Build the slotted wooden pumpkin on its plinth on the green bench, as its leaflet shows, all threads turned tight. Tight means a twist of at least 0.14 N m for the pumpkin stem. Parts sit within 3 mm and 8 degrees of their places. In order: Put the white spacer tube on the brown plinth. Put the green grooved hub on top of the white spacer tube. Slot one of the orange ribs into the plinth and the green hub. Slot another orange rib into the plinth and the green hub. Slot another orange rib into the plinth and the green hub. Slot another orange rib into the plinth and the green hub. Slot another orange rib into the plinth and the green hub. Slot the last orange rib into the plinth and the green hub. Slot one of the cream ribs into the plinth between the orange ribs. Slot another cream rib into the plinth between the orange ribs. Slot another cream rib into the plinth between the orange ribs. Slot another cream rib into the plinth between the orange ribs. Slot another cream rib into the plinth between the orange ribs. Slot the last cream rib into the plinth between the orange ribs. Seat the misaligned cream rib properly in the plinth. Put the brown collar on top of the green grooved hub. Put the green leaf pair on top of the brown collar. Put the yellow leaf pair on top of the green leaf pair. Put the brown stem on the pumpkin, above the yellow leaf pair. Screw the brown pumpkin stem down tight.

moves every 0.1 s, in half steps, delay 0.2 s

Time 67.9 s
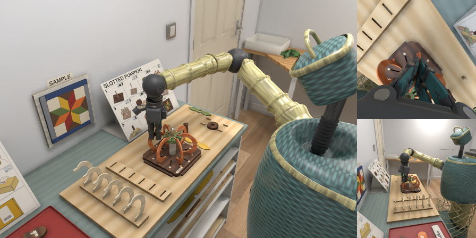C534 R478674478499600501509499600011e570620555

hold
hold
R499478498e499498498
R501452497500502500506e502486496
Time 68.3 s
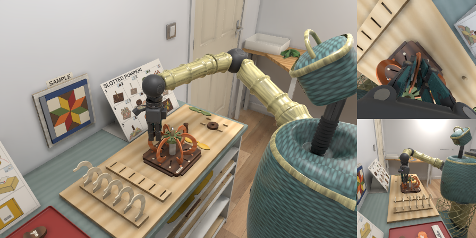C534 R478674478500600501509499600014e570621555

R500430493500506500500e503468489
R498424480500514500511e496456481
R495446452500534500500e480454470
R492474423500556500500e464454458
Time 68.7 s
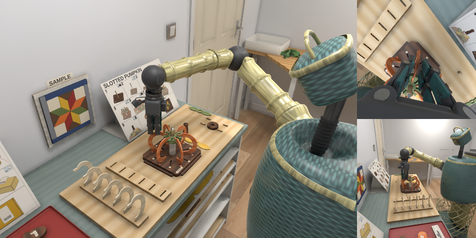C534 R478663477499600500513500599023e570617554

R493494400499572498500e453452447
R491500389499580498500e448448438
R491502385500584500500e448444431
R490504383500584500500e449444425
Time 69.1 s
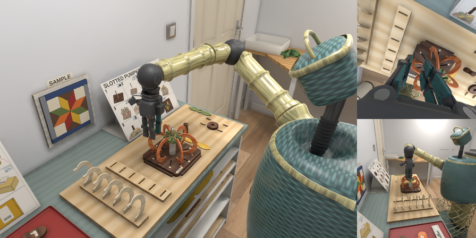C534 R476658459500600501555500584028e563607545

R490504383498586501500e453442419
R490504381498588501500e455440411
R491502378498588501500e459438401
R490504376498590501500e463438392
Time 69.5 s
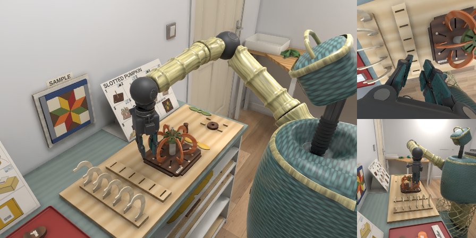C534 R474659433500600501594500533028e552594528

R489504379498590501500e468442389
R492502391497582499500e473450395
R492502412497566499500e484460412
R496500445498542501500e492474442
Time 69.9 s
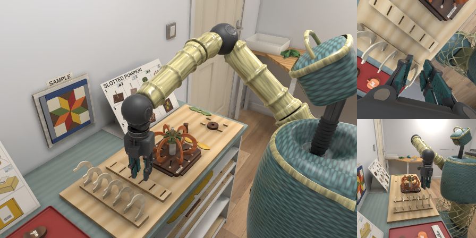C534 R472660407500600501594500467028e543580504

R498500473498520501500e497488474
R498500492498508501500e499498494
hold
hold
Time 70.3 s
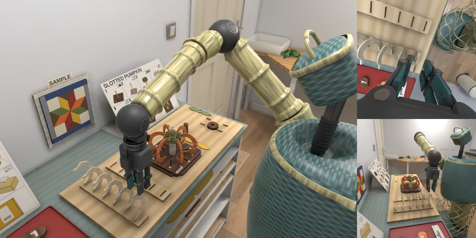C534 R471660396500600500581500442028e541574490

hold
R503514501500498500497
R503530501500498500493
R501548502
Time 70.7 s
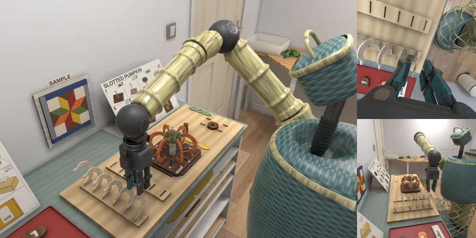C534 R471660396500600500581500442028e541574490

R501556502501500502497e484516500
R502550499e484516500
R502538499
R502520499
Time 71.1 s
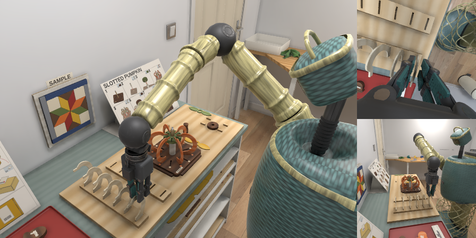C534 R472671396500600501582501442018e538577490

hold
hold
R500500500500500500482
hold
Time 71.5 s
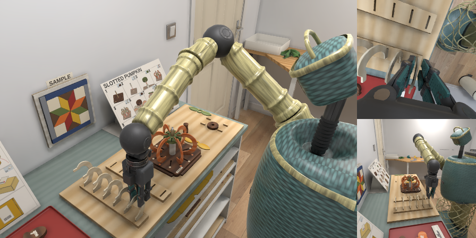C534 R472675396499600501582501442018e537578490

hold
hold
hold
hold
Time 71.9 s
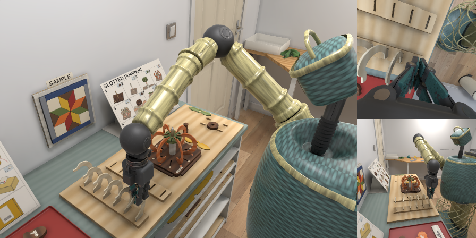C534 R472675396499600501582501442003e537578490

hold
hold
R500486500
R500472500
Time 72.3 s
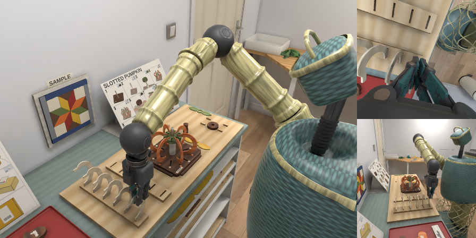C534 R472675396499600501582501442003e537578490

R502460503500506500500
R506458510500514500500e522480506
R511470526502534499500e533472509
R517486545502556499500e543460507
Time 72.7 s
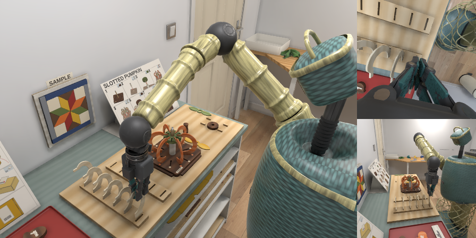C534 R472668397499600500580501439003e539576490

R525496562504580500500e559448502
R529502573505598501500e570438496
R533504580505604501500e576434488
R533502580506606503500e577434478
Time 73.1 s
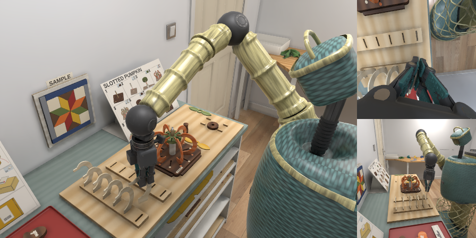C534 R476666408500600503541503409003e549567491

R533502580506608503500e577438469
R533502580506608506500e575440461
R532502583506608506500e571442451
R532502583507606508500e566448443
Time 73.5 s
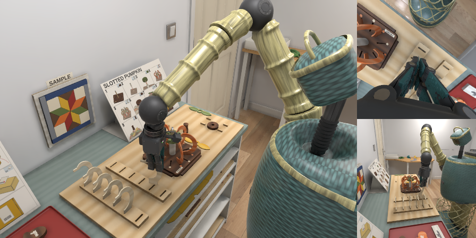C534 R484667426500600506461506408003e565553487

R530502580507604508500e559454435
R530502575507600508500e552462430
R526504564507586508500e539472436
R519504549506566506500e524480446
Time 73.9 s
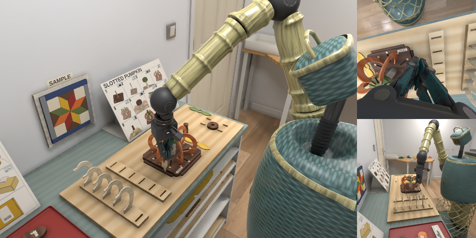C534 R491667444500600510406504465003e580542476

R511506531505540504500e511488463
R504508514504518502500e502496480
R502508503500506500500e498500492
R503504501500502500500e498500497
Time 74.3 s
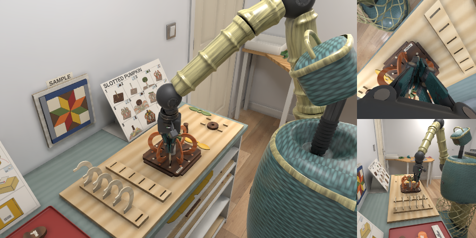C534 R494668454501599513400500508003e586537465

R500502500e499500498
hold
hold
hold
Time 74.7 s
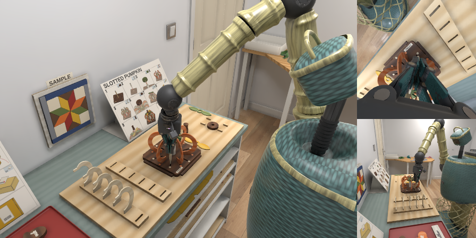C534 R495669454501599513400500509003e586537464

R501506502
R499512503499500498500
R497514502
R498512501
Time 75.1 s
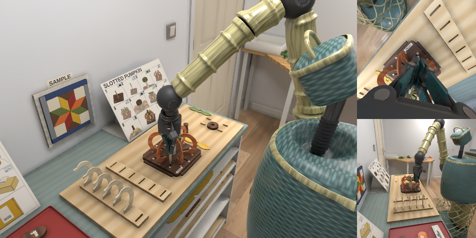C534 R495670454501599513400500509003e586537464

R501506497
R500502496498500501500
R500502500494500501500
R502504508489500502500
